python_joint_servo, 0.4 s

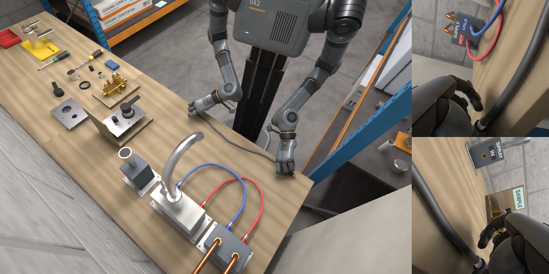R joints -25 15 -45 105 -65 -91 66, 318 -222 874, -8 -60 -80, 87 -43 24, 19, tips 17 21 108, 26 69 109, 6 44 75, -13 40 67. L joints -29 13 -24 107 -61 -44 41, 420 278 872, 24 56 -79, -97 8 -23, 19, tips 17 -21 108, 26 -69 109, 6 -44 75, -13 -40 66. Torso joints 792. Base. Camera 901 125 1721, -48 -23 -85, -44 90 1
right.servo_j([-0.433, 0.258, -0.784, 1.826, -1.140, -1.583, 1.157])
right.gripper.move(0.019)
right.move_thumb(0.017, 0.021, 0.108)
right.move_index(0.026, 0.069, 0.109)
right.move_middle(0.006, 0.044, 0.075)
right.move_ring(-0.013, 0.040, 0.067)
left.servo_j([-0.510, 0.232, -0.415, 1.860, -1.064, -0.771, 0.709])
left.gripper.move(0.019)
left.move_thumb(0.017, -0.021, 0.108)
left.move_index(0.026, -0.069, 0.109)
left.move_middle(0.006, -0.044, 0.075)
left.move_ring(-0.013, -0.040, 0.066)
torso.move(0.792)
base.move(0.000, 0.000, 0.000)

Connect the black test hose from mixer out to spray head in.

right.servo_j([-0.430, 0.255, -0.783, 1.805, -1.139, -1.575, 1.172])
right.gripper.move(0.011)
right.move_thumb(0.017, 0.026, 0.108)
right.move_index(0.025, 0.061, 0.109)
right.move_ring(-0.013, 0.040, 0.066)
left.servo_j([-0.503, 0.230, -0.412, 1.836, -1.075, -0.760, 0.730])
left.gripper.move(0.011)
left.move_thumb(0.017, -0.025, 0.108)
left.move_index(0.026, -0.061, 0.109)
left.move_middle(0.006, -0.044, 0.074)
